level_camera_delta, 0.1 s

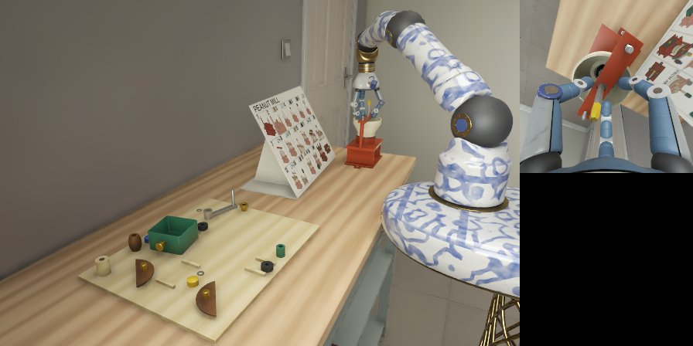R 377 297 1374, 4 100 -3, -88 5 48, 42, tips 0 -30 146, 25 14 146, -25 14 146. Base. Camera 475, -1 35 94, 100 2 0

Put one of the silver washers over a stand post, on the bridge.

R500473499500500500502t500500500i501501500m499501500 B500500500
